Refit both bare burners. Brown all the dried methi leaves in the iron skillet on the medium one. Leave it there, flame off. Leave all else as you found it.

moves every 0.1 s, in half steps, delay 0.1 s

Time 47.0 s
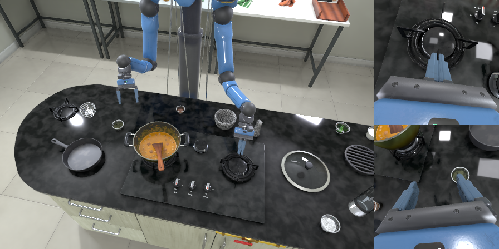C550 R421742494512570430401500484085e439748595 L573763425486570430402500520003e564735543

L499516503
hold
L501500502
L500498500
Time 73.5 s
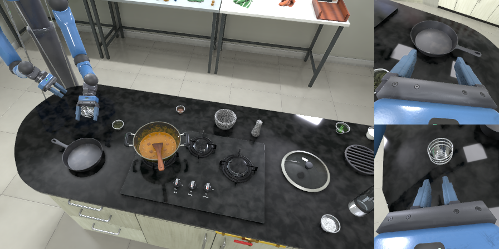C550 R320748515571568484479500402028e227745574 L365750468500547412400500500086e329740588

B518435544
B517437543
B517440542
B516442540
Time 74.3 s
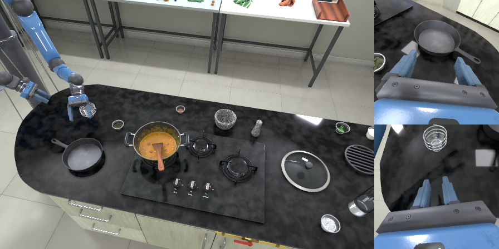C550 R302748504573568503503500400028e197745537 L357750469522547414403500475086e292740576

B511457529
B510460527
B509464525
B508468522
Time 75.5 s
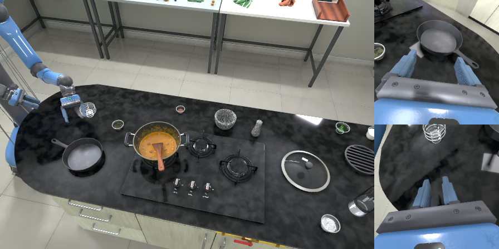C550 R292748494572568515520500402028e182745507 L352750469536547419408500460086e269740563

B502494504
B504489509
B506484512
B508479515
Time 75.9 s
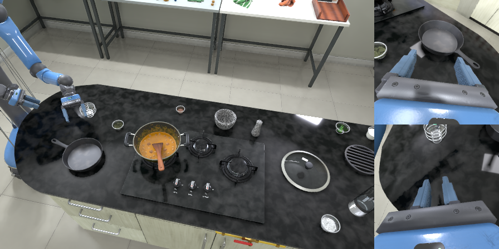C550 R292748493571568516522500402028e182745505 L353750470537547420409500458086e267740562

B510474519
B512470523
B513467526
B515464528
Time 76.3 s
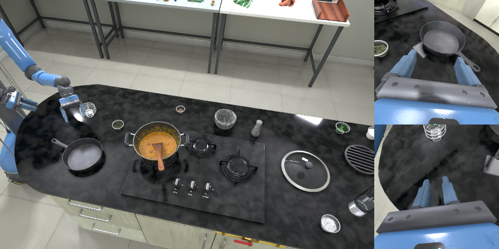C550 R290748488570568521529500404028e179745492 L352750469543547422412500452086e260740554

B517460531
B518456534
B519452537
B521449539
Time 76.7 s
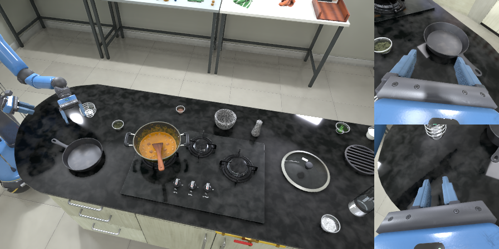C550 R289748482568568527537500407028e178745478 L353750469549547427417500444086e254740547

B523446542
B524444544
B525441546
B526440547
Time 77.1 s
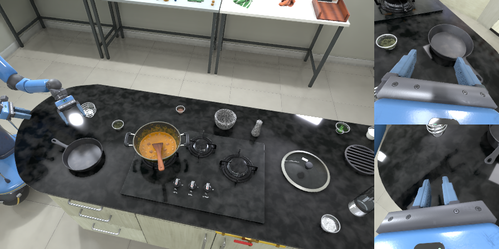C550 R287748473564568536549500413028e179745456 L353750468558547434425500434086e245740533

B527438549
B528436550
B528434551
B529433552
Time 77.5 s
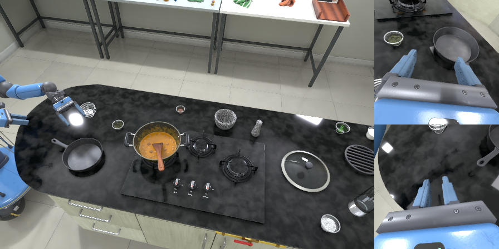C550 R288748461557568546563500422028e185745423 L353750467569547444437500422086e236740511

B529432553
B529432553
B530431554
B530432553
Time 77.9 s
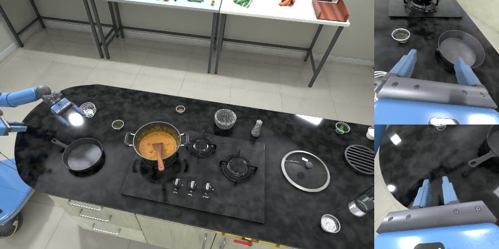C550 R290748452550568554573500432028e192745402 L353750467576547455449500414086e231740496

B529433552
B528434552
B528434552
B528435550
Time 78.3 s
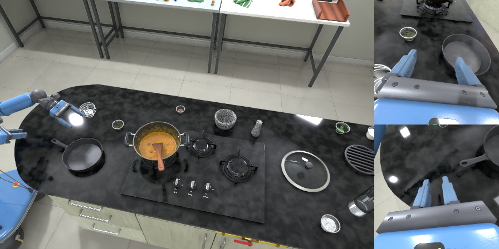C550 R294748441540568561583500445028e205745376 L354750466582547468463500407086e229740476

B527438548
B526440547
B525441546
B524444544
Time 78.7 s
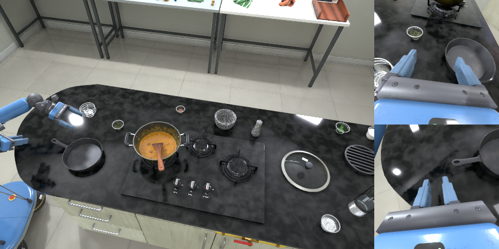C550 R299748432531568566591500458028e221745355 L355750466586547480478500403086e230740457

B522447542
B521449539
B520452537
B518456534
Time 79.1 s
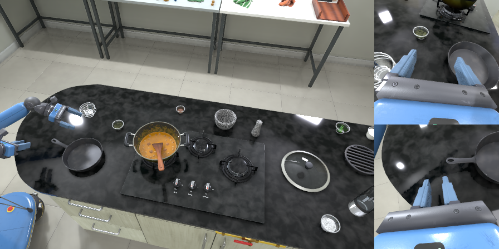C550 R305748424522568570596500471028e241745335 L356750466588547493491500400086e233740437

B516460531
B515464528
B513467526
B511471522
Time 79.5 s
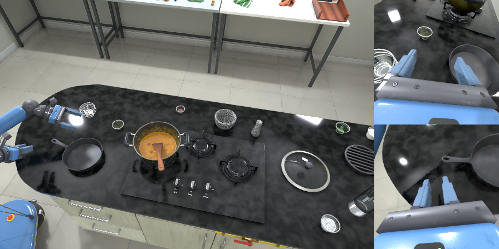C550 R309748421516568571598500478028e250745327 L356750466588547500499500400086e236740428

B509476519
B508480515
B506485512
B504489508
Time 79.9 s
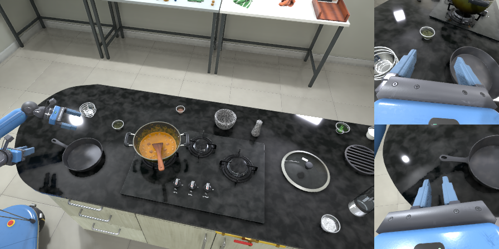C550 R311748418512568572599500484028e259745321 L356750466588547504505500400086e239740421

B503494505
hold
hold
hold
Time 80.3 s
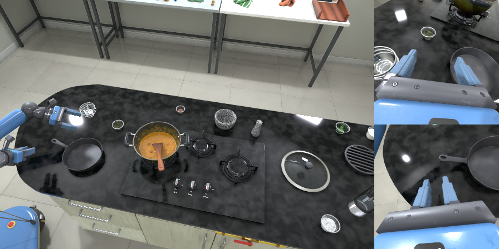C550 R312748418511568572599500485028e262745319 L356750466588547505506500400086e240740419

hold
hold
hold
hold
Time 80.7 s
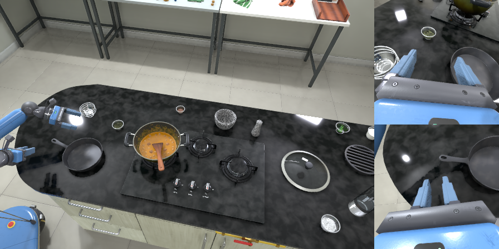C550 R312748418511568572599500485028e262745320 L356750466588547505506500400086e239740419

B502496502
B506491506
B510485510
B513479514
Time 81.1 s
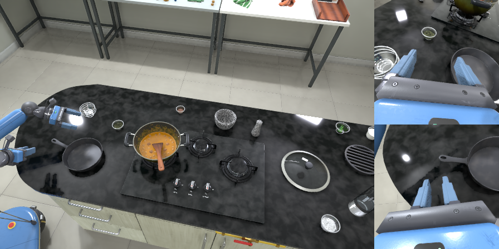C550 R313748418510568572599500486028e263745319 L356750466588546506507500400086e240740418

B516473517
B519468520
B522464523
B525460526
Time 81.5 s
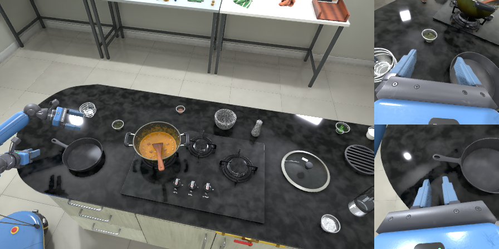C550 R321748414506568573600500492028e279745312 L362750465588547512514500401086e249740410

B528455529
B531451532
B533449534
B535446535
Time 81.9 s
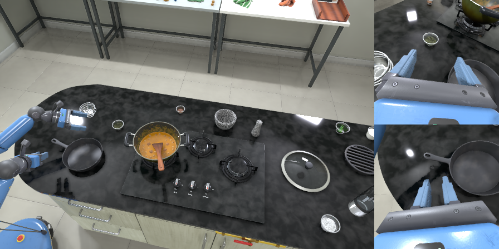C550 R332748410500568573600500501028e295745306 L368750465586547519522500402086e258740402

B536443537
B537442538
B538441539
B539440540
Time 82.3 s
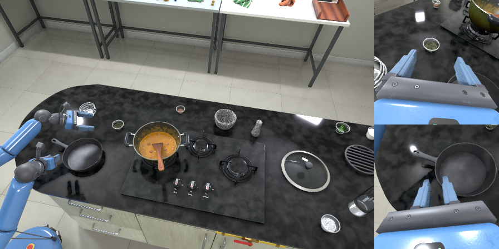C550 R347748407491568573599500512028e322745299 L377750465584547529533500406086e275740390

B539439540
B539440539
B538441539
B537442538
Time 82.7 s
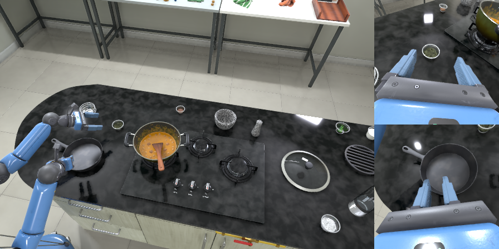C550 R364748405482568571597500524028e352745295 L386750467579547539544500410086e294740380

B536444537
B535446536
B532449534
B529452531
